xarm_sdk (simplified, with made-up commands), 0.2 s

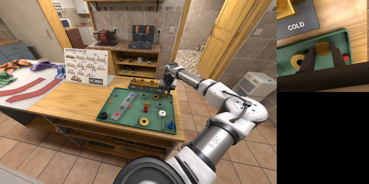R 801 -45 890, 1 0 -100, -1 -100 0, 34. Base. Camera 251 21 1381, 72 19 -67, 25 -97 0
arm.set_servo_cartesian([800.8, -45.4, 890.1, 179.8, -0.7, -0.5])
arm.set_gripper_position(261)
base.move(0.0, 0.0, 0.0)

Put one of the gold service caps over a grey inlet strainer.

arm.set_servo_cartesian([801.9, -41.0, 913.6, 179.8, -0.7, 8.2])
arm.set_gripper_position(5)
base.move(0.1, 0.0, 0.0)
